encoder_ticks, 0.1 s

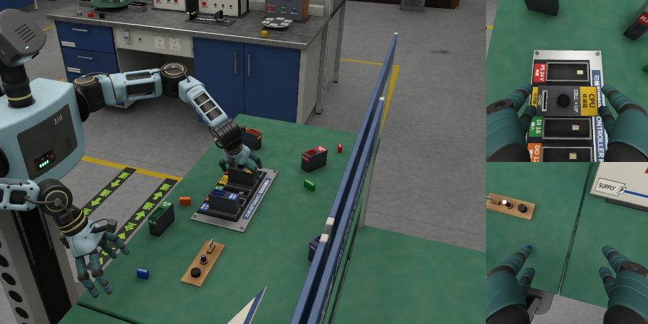R joints -22 125 20 131 94 -47 134, 450 -236 158, 39 11 -92, 26 -96 0, 102, tips 19 -60 131, 19 59 131, -19 59 131, -19 -59 131. L joints 94 48 -106 85 -110 96 39, 532 376 82, 0 50 -86, 100 1 0, 99, tips 18 58 131, 19 -57 131, -19 -57 131, -19 58 131. Torso joints 646. Base. Camera 1017 -835 939, -31 78 -54, 93 37 -1
1795,3470,2281,3538,3118,1515,3574,102,19,-60,131,19,59,131,-19,59,131,-19,-59,131,3113,2591,846,3019,791,3140,2490,99,18,58,131,19,-57,131,-19,-57,131,-19,58,131,646,0,0,2048

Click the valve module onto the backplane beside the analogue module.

1796,3470,2281,3538,3117,1515,3575,103,19,-59,132,19,59,131,-19,59,131,-19,-59,131,3162,2644,861,3055,797,3178,2438,101,18,60,131,19,-59,131,-19,-60,131,-19,60,131,646,0,0,2048
